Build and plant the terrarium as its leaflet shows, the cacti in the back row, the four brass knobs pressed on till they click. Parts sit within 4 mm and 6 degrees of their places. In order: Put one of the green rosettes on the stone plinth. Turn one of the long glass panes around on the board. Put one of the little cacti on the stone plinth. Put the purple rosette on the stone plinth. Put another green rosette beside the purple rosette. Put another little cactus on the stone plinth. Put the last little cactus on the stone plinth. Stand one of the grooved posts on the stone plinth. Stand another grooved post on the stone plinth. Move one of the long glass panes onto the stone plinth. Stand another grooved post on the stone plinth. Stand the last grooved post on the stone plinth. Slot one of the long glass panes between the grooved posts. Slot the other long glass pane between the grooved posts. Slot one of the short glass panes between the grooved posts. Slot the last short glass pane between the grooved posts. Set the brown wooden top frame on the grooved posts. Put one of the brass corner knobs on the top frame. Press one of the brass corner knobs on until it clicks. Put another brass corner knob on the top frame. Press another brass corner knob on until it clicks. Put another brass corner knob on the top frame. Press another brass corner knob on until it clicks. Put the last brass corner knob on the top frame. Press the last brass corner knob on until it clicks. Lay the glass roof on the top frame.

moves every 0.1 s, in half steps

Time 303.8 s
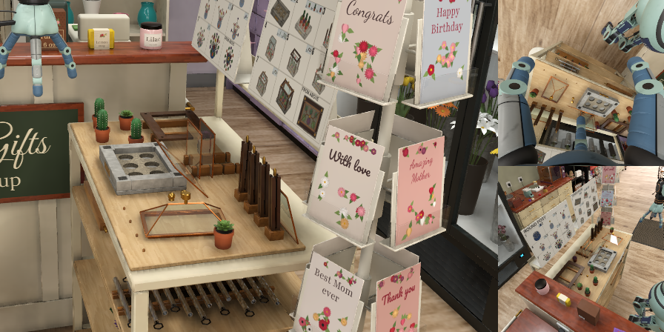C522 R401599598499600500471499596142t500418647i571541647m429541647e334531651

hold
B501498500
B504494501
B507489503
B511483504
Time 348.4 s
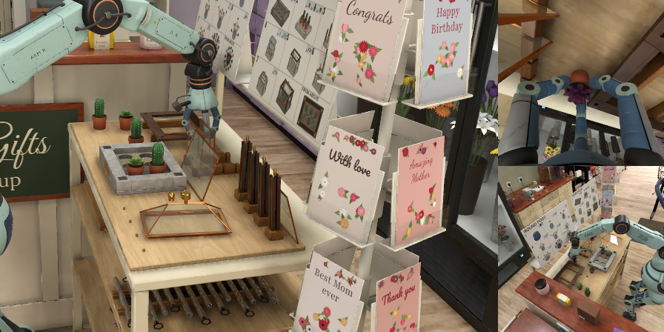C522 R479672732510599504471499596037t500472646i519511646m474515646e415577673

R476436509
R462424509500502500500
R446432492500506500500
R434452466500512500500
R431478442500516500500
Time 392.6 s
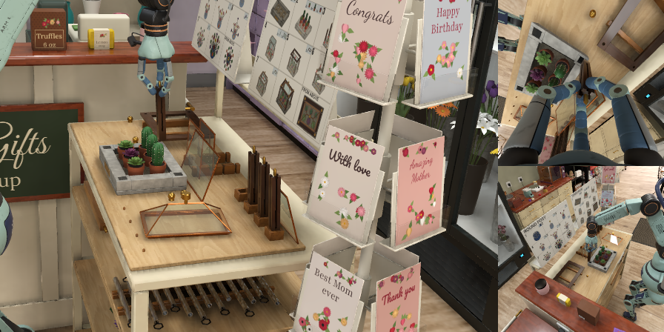C522 R448635712503600502592497539013t500491647i515509649m485509649e390542651

R499504499497502503500
R497506500495506506500
R499508501493508507500
R497508500495508506500
hold
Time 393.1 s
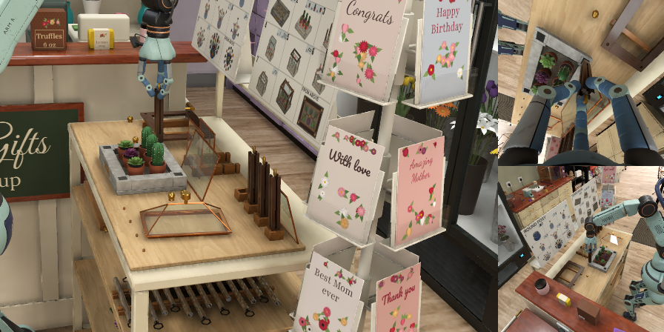C522 R447637712498600497594502534013t500491647i515509649m485509649e392544654

hold
hold
hold
hold
R500500503499502501500
hold
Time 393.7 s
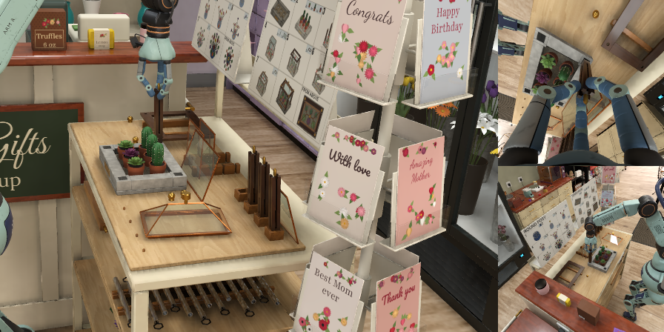C522 R447637712498600497594503534013t500491647i515509649m485509649e393545654

R501502501
R500504500
R500508500
R500512500
R500512500
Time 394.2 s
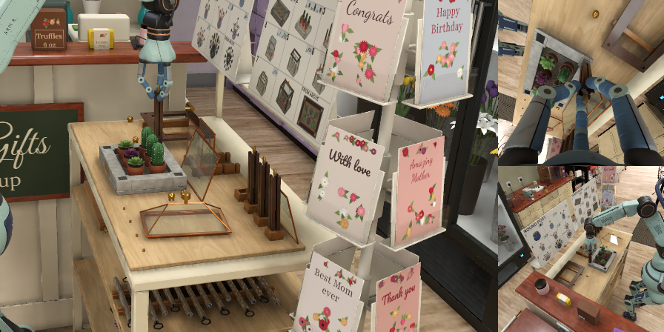C522 R447638712498600497594503533013t500491647i515509649m485509649e393545655

R500510500
hold
hold
hold
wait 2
R499512499
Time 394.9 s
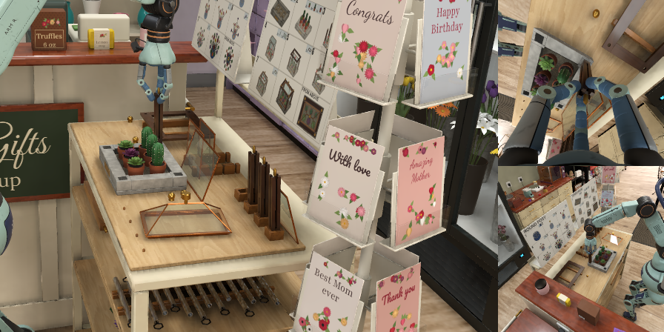C522 R447640712498600497594503533013t500491647i515509649m485509649e394546655

R499522499
R500526500
R500522500
R500514500
hold
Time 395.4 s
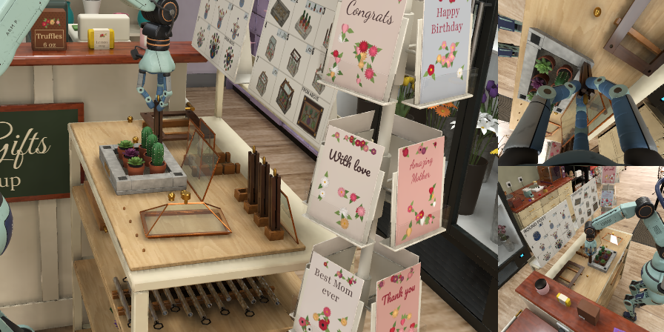C522 R447645712498600497594503533013t500491647i515508649m485509649e395547656

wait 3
Ri492498497m508499497
Ri499500500m501500500
Rt500498500i502501500m498501500
Rt500495500i503503500m497503500
Rt500488500i507505499m493505499
Rt500486500i509506498m491505498
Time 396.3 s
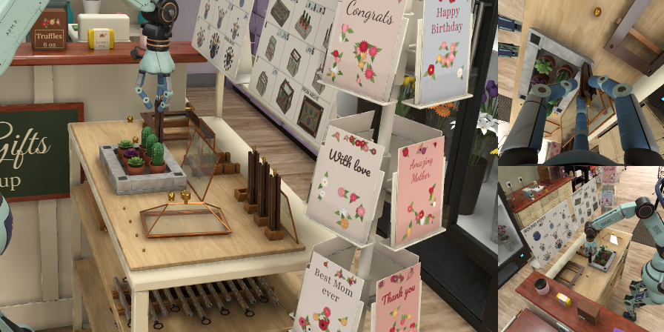C522 R447645712498600497594503533027t500482647i521512648m480513648e395547656

Ri504503498m496502498
Ri500500499m500500499
Rm502499500
hold
Rm501499500
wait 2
R500480500
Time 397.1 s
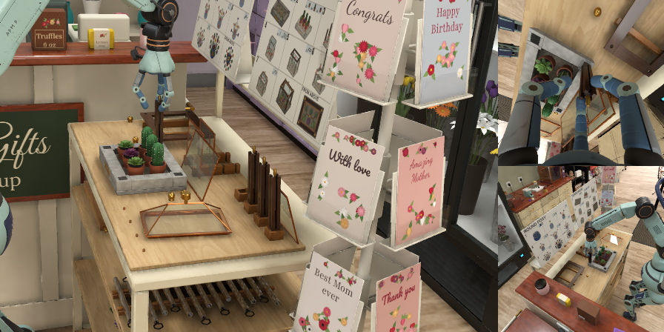C522 R447645712498600497594503533034t500475647i522513647m478513647e395547656

R500460500
R500442500
R505436494
R526454467
R550478437
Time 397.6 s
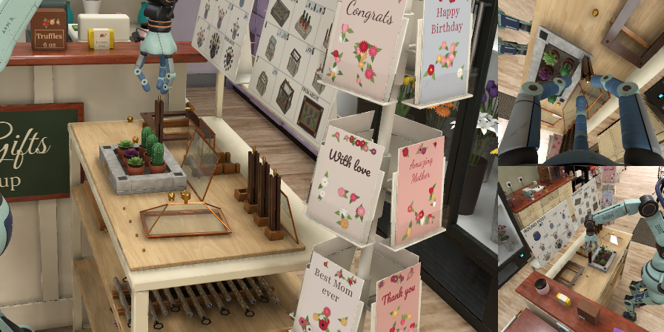C522 R449632709498600497594503533034t500475647i522513647m478513647e392544652

R563494420500500500500
R563500417
R564502415500500497500
R564502415
R564502415
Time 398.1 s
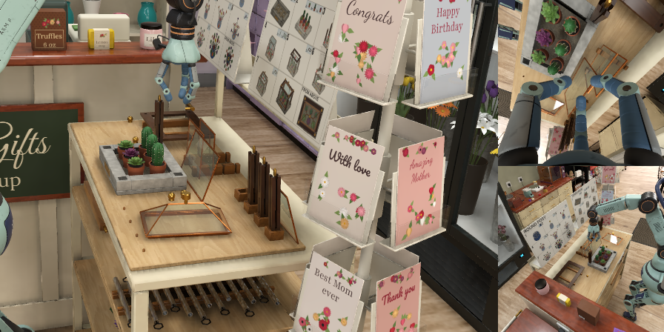C522 R466631687498600498594502533034t500475647i522513647m478513647e397543644

R566502414500498500500
R566502417
R564502415500500497500
R564502415500500497500
R564502415
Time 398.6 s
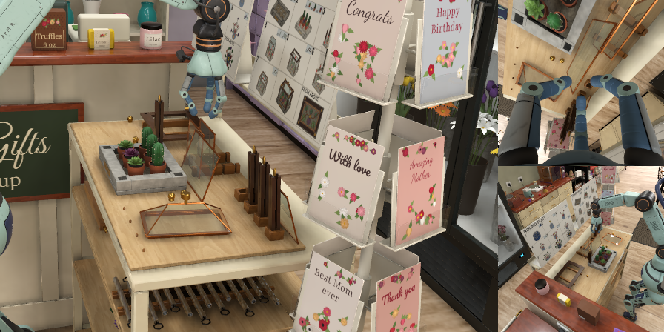C522 R484632664499600499594502534034t500475647i522513647m478513647e405547638

R566502417
R566502417500498497500
R564502415
R563502414
R563502417
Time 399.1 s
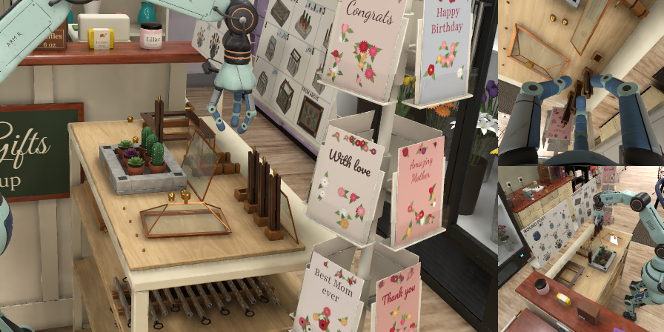C522 R501632641499600500594501535034t500475647i522513647m478513647e417555630

R564504418
R562504421
R555506426500498497500
R535518451
R518526476
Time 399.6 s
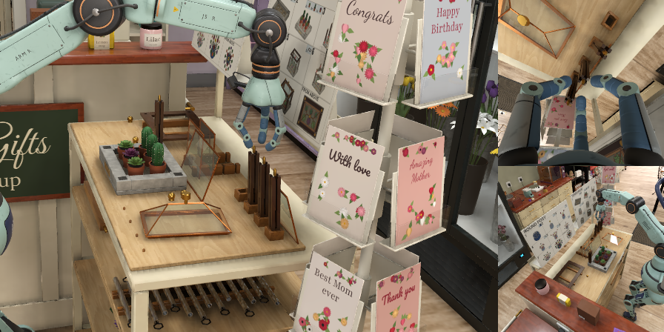C522 R516634622500600500593500536034t500475647i522513647m478513647e429568622

R507518493
hold
hold
hold
hold
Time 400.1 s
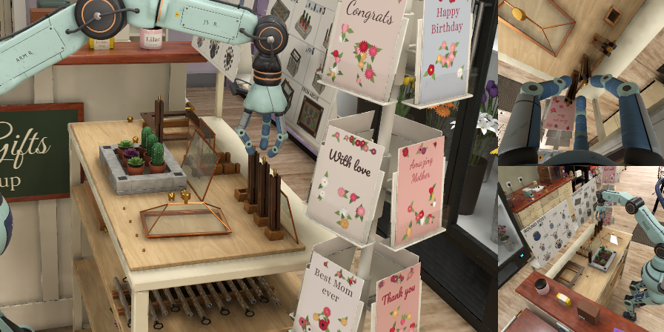C522 R517636621500600500593500536034t500475647i522513647m478513647e430569622

R500514503500502500500
R500528503
R499540501500502500500
R500544500
R500538500
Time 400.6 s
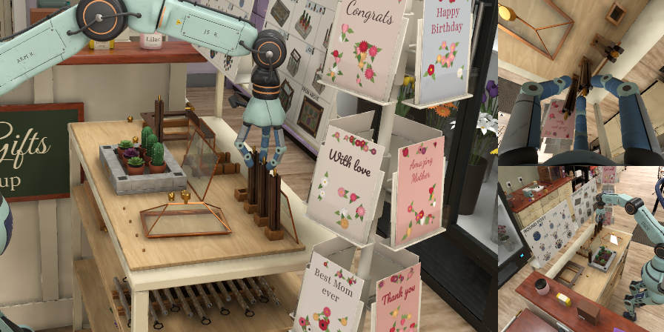C522 R517645622500600500594500535034t500475647i522513647m478513647e431570622

R500528500
R500514500
hold
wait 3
Rt500509502i493496501m507496501
hold
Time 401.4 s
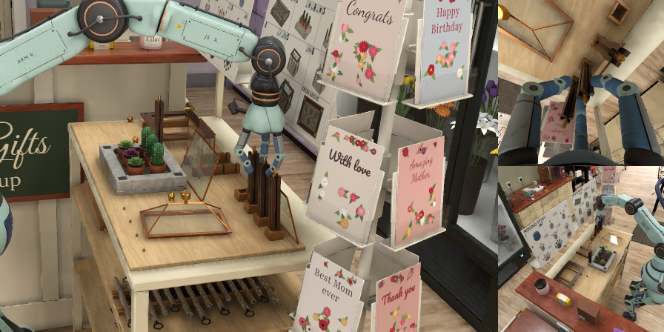C522 R517648622500600500594500535031t500477647i521512647m480512647e431571622

Rt500512500i492495500m508495500
Rt500509498i494497499m506497499
Ri490495496m509495496
hold
Ri490497497m509497497
Rt500502499
Rt500503499i491498497
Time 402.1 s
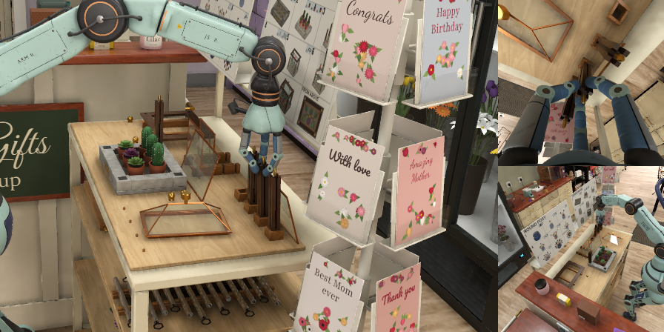C522 R517648622501600500594500535014t500490647i516508649m484508649e431571622

Rt500504498
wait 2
R500478500
R499456499
R487434494
R472422489
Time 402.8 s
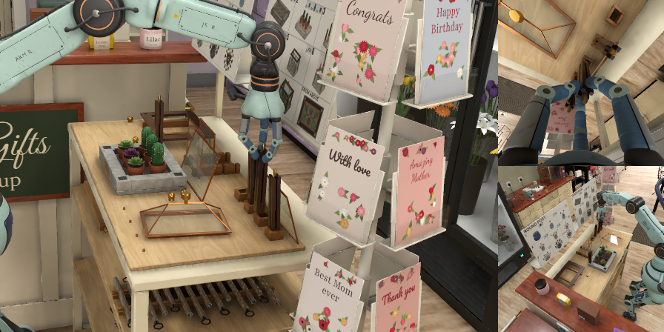C522 R515637621501600500594499535013t500491646i516508649m484508649e429568622

R458410490
R447412493
R432424507500500503500
R418442523
R407462538
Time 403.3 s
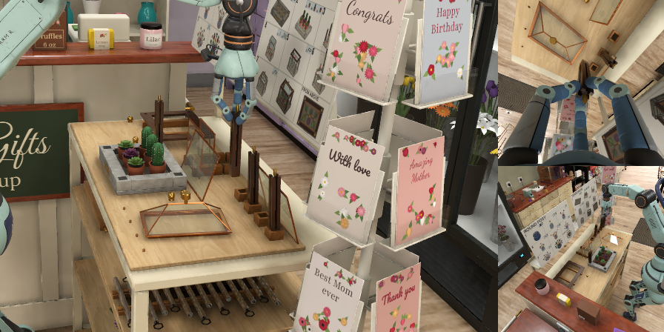C522 R497618623500600500594500535013t500491646i516508649m484508649e413551623

R402478550499500504500
R403488553
R405490553
R406492555499500504500
R406494561
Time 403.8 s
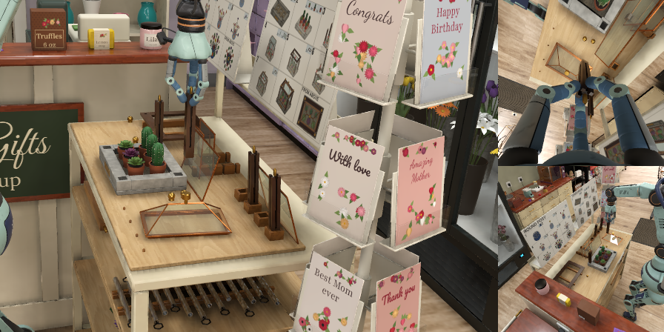C522 R471615637499600498594502534013t500491646i516508649m484508649e390536627

R409496564
R412500566499498504500
R416504570
R420508576502500504500
R424510580502500504500
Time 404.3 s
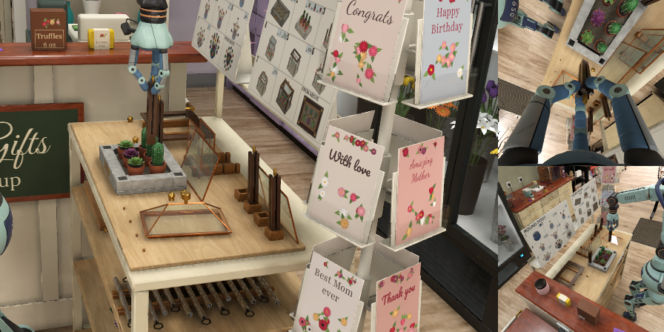C522 R448616655497600498594504535013t500491646i516508649m484508649e373531627

R426514584
R430518588499500504500
R435522589
R438524592502500504500
R439524590502500504500
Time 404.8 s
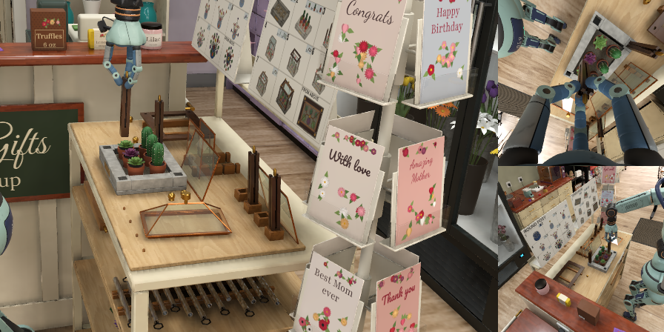C522 R430621678495600496593506535013t500491646i516508649m484508649e370530628

R438524592
R439526590500500503500
R444536584
R454544574502500504500
R470546546
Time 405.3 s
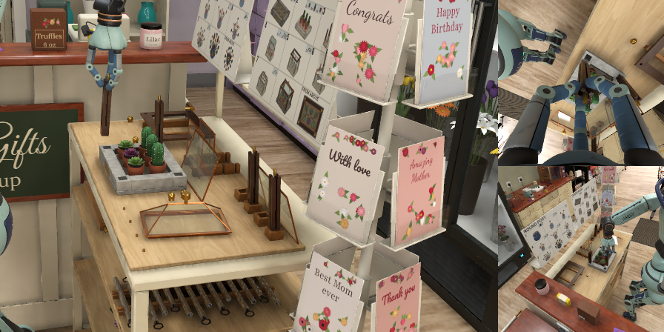C522 R415630699493600495593508535013t500491646i516508649m484508649e374532636

R488540519
R499524504
hold
hold
hold
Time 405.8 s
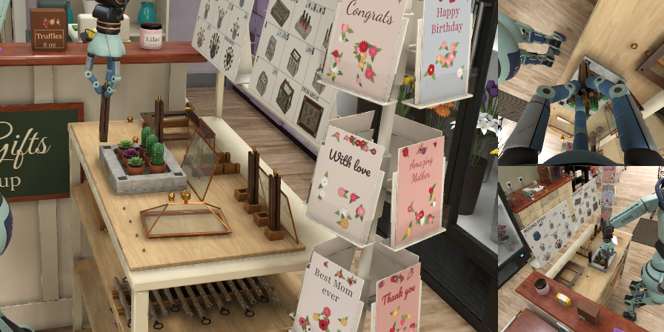C522 R415634700493600496593508535013t500491646i516508649m484508649e375533639

hold
R500506500503500497500
R501512499504498493500
R503512497505498491500
R500510497504500493500
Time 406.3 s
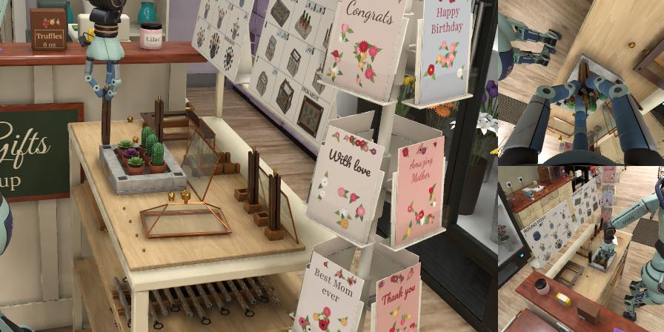C522 R415636700497600499593503536013t500491646i516508649m484508649e375533637

R500506497502500494500
R500502500
hold
hold
hold
R499504499
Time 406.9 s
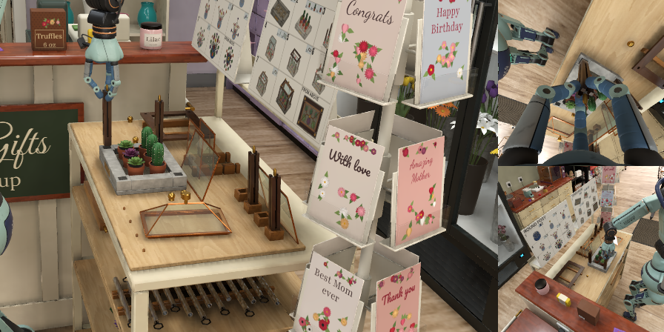C522 R415637700499600499593501536013t500491646i516508649m484508649e374532637

R499508499
R500510500
R500512500
R500512500
R499510499
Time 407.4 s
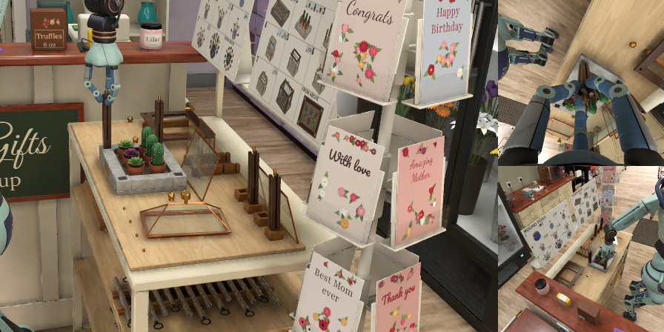C522 R415640700499600499593501536013t500491646i516508649m484508649e375533638

R500506500
R500502500
hold
hold
hold
R500512500
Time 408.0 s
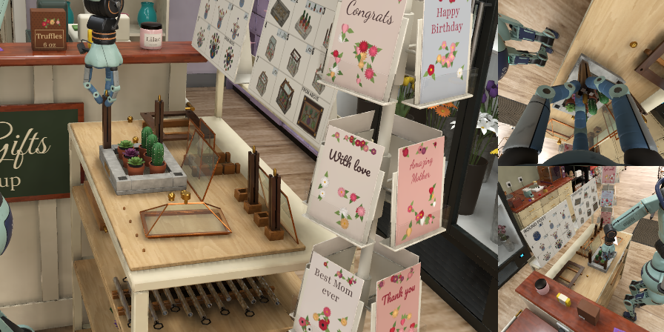C522 R415641700499600500593501536013t500491646i516508649m484508649e375533638

R500522500
R500526500
R500522500
hold
R500504500
hold
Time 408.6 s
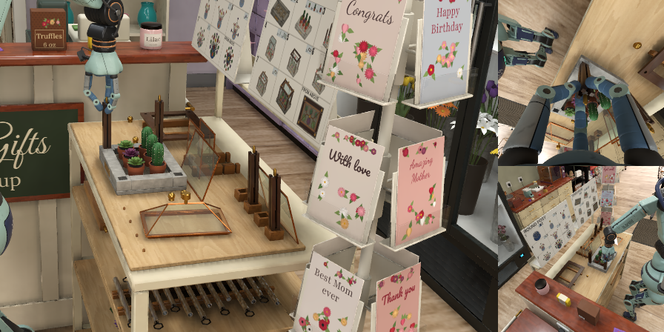C522 R415645700499600500593501536013t500491646i515508648m484508649e376534640

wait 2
Rt500499500i496499498m504499498
Rt500499500i499500500m501500500
Rt500498500i502501500m498501500
Rt500496500i503502500m496502500
Rt500489500i507505499m493505499
Rt500487500i507506498m493505498
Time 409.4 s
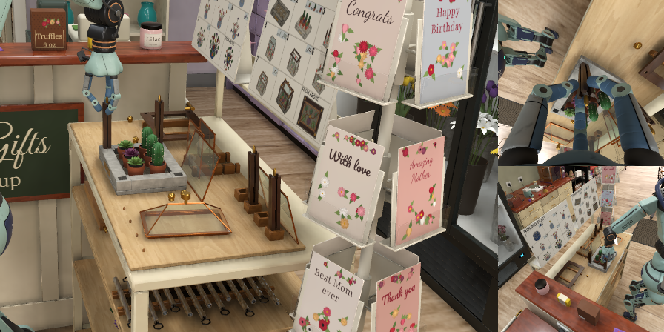C522 R415646700499600499593501536022t500485646i519510648m480510648e376534640

Ri504503499m497503499
Ri501501499
Ri499500500m501500500
hold
hold
R500480500
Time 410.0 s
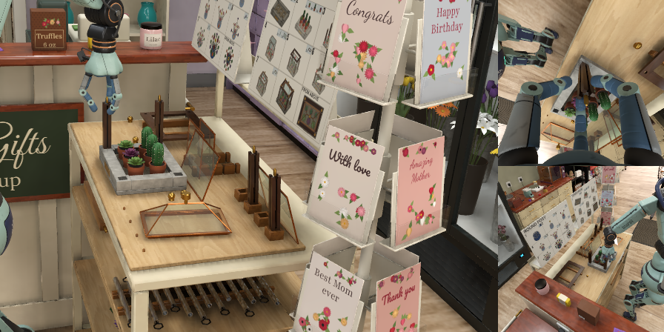C522 R415645700499600499593501536034t500476646i522513647m477512647e376534640

R501460499
R511448491499496499500
R524446481497492497500
R549458463497486495500
R572472446497480492500
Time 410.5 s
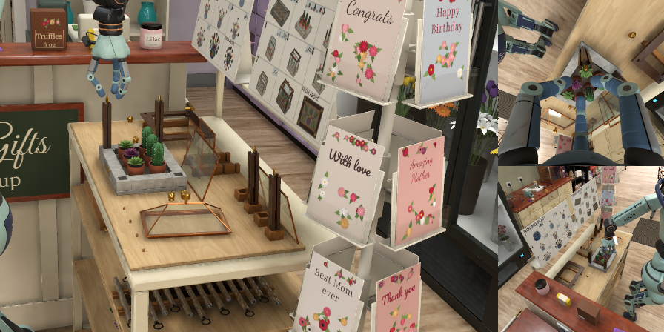C522 R423633694502600498590499544034t500476646i522513647m478512647e373532634

R583482437497476492500
R584482435495474490500
R585482437495476490500
R585482437495476490500
R584486435495476490500
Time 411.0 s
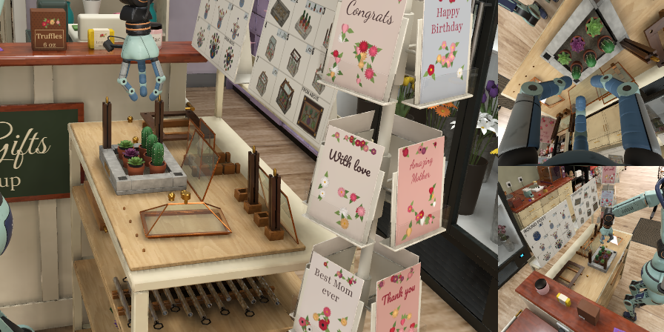C522 R445628677510599497577494563034t500476646i522513647m478512647e375532632

R585490434496474489500
R586494432496474489500
R585498434496476489500
R587502435496476489500
R585506434496476489500
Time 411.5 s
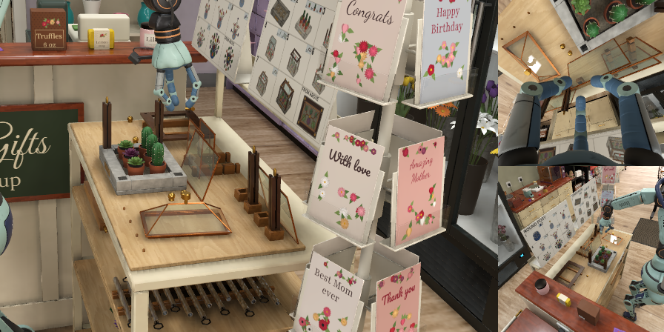C522 R469627659519598499560490579034t500476646i522513647m478512647e381533631

R585512434498476487500
R584516435498476487500
R584522435499476489500
R584526435499476489500
R585528434499476489500
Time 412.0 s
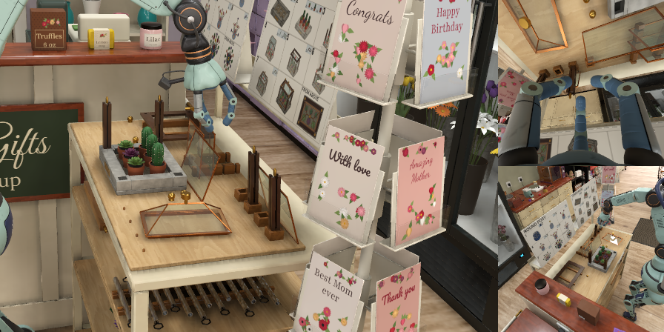C522 R491632642527596504539485591034t500476646i522513647m478512647e393538629

R583530437499476489500
R583532437501476490500
R580530437501478490500
R578532438501478490500
R570532445501480490500
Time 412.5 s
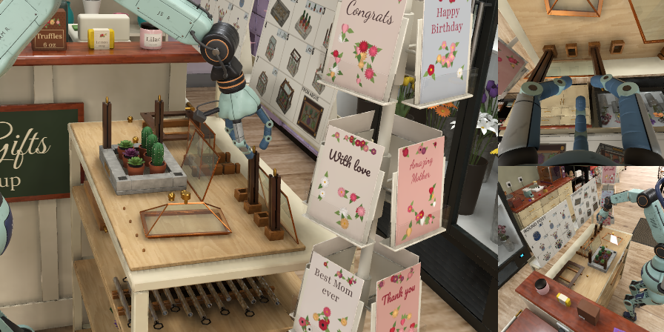C522 R513640626533594512517482597034t500476646i522513647m478512647e410548623

R546534463501486493500
R523534483
R508522497500498497500
hold
hold
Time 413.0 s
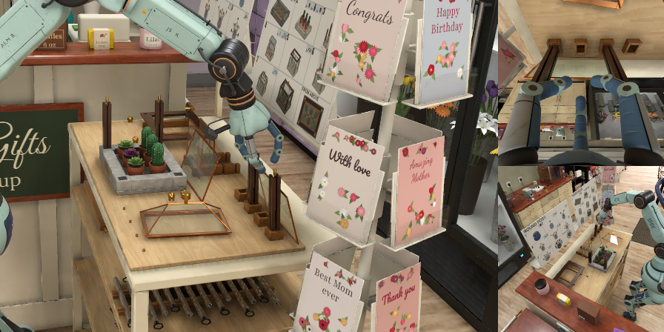C522 R518645622535593514512481597034t500476646i522513647m478512647e417554620

hold
hold
R506514502497502503500t500504501i495497500m505498500
R510528506498504506500
R513538506498502506500t500500501i498499499m502499499
R512536505t500505498i493496497m508495497
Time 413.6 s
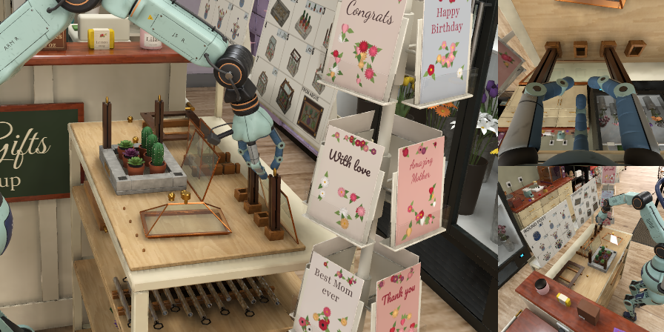C522 R520651623532594512514483598026t500479647i518511647m481511647e420557621

R510530504t500501500i499499500m501499500
R507526504t500501500i500500501
R504516501
hold
hold
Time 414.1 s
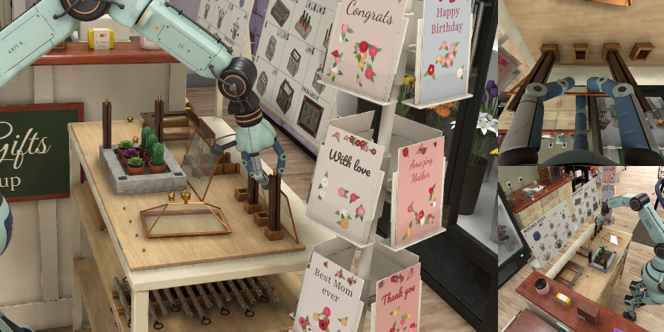C522 R521656624532594512514483598023t500480647i517510647m483510647e423560621

hold
hold
Rt500505500i496497500m505498500
hold
Rt500505500i495497500m505497500
Rt500505500i495498500m505497500
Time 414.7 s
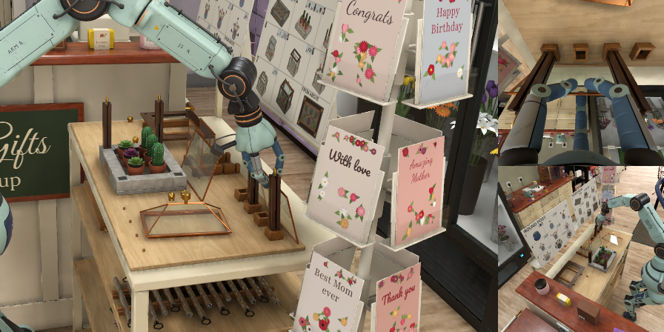C522 R521656623532594512514483598012t500486647i513507647m488507647e423560621

Rt500505500i495498500m505497500
Rt500505500i495497500m505497500
Rt500505500i495497500m501499499
Rt500505500i495497500
Rt500502499i497499498m504497498
Rt500509494i487493491m516491491
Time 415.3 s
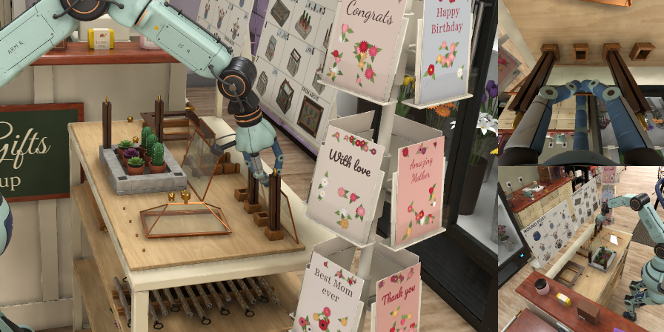C522 R521656623532594512514483598002t500492647i507504647m490506647e423560621

Rt500518488i477487481m526485482
Rt500523484i471484475m532482474
hold
Ri473485476
Rt500521486
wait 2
R500478500
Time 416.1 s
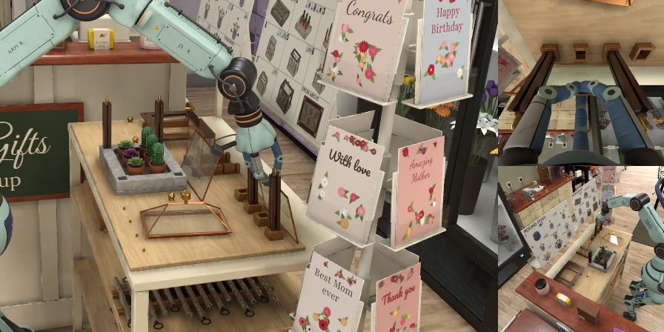C522 R521656623532594512514483598000t500494645i505502646m492505647e423560621

R500456500
R500442500
R497434500m530482475
R491426498
R487416494
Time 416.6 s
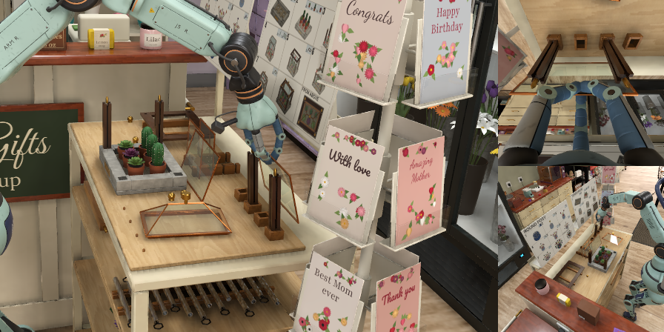C522 R521641623532594511514483598000t500493645i506502646m492505647e418555621

R483412493501500501500
R480412493
R480412493
R477412496499502501500
R468420512499508504500
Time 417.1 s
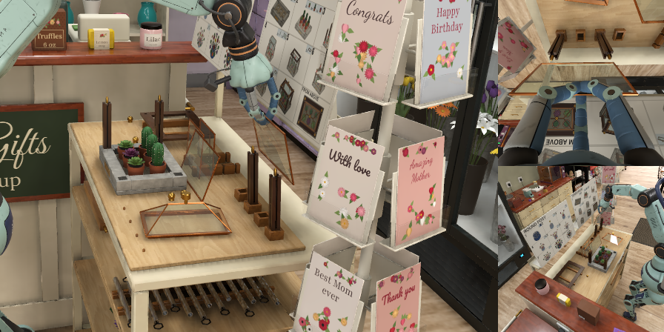C522 R515617621531594511515483597000t500493646i506502646m492505647e410548620

R457430531500516506500
R447446551501526508500
R439462569501532511500
R437470575501536514500
R437472575501536514500
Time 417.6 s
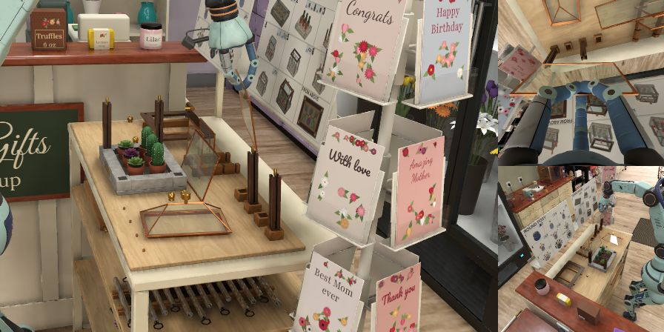C522 R500604635525597504540485591000t500493646i506502646m492505647e398540626

R436472572501534514500
R435472573501536514500
R435476573501536514500
R437480575502536513500
R437486575505534512500
